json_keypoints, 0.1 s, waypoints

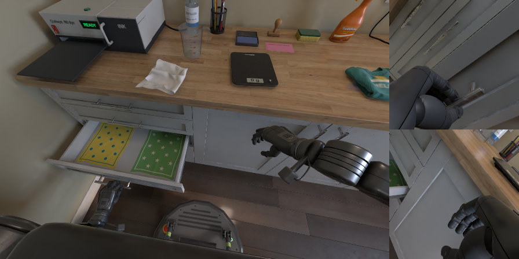R 378 -177 828, 15 9 -98, 83 53 18, 28, tips 15 25 125, 21 69 125, 4 69 125, -12 69 122, -28 71 109. L 228 423 505, 61 9 -78, -78 -8 -62, 1, tips 16 -42 123, 20 -56 126, 4 -60 125, -12 -64 122, -28 -54 109. Base. Head 8 50. Camera 124 11 1288, 54 9 -84, 14 -99 -2
{"right": {"points": [359.5, -187.9, 945.8, 357.6, -189.6, 823.5, 397.8, -164.1, 832.0], "thumb": [15.1, 25.3, 124.5], "index": [21.4, 68.8, 125.0], "middle": [3.6, 68.5, 124.8], "ring": [-12.1, 68.7, 122.0], "little": [-27.5, 71.0, 108.8]}, "left": {"points": [154.6, 412.6, 599.4, 220.2, 422.0, 498.8, 236.6, 423.7, 511.8], "thumb": [15.6, -42.2, 123.5], "index": [20.4, -56.2, 125.8], "middle": [3.8, -60.3, 125.3], "ring": [-12.4, -64.4, 121.8], "little": [-27.7, -53.9, 108.8]}, "base": [0.0, 0.0, 0.000], "head": [0.140, 0.874]}

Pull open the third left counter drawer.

{"right": {"points": [360.3, -187.8, 945.7, 357.8, -190.0, 823.3, 398.2, -163.9, 831.8], "thumb": [15.3, 24.6, 124.2], "index": [20.6, 69.5, 124.8], "middle": [3.9, 69.6, 125.0], "ring": [-13.0, 68.5, 121.9], "little": [-27.4, 71.1, 108.8]}, "left": {"points": [144.1, 415.9, 601.0, 210.8, 424.1, 501.0, 226.3, 426.0, 513.5], "thumb": [21.3, -79.8, 99.3], "index": [19.1, -30.9, 113.6], "middle": [4.3, -48.5, 119.5], "ring": [-12.1, -57.3, 119.3], "little": [-26.9, -54.1, 109.0]}, "base": [0.1, 0.0, 0.000], "head": [0.145, 0.874]}
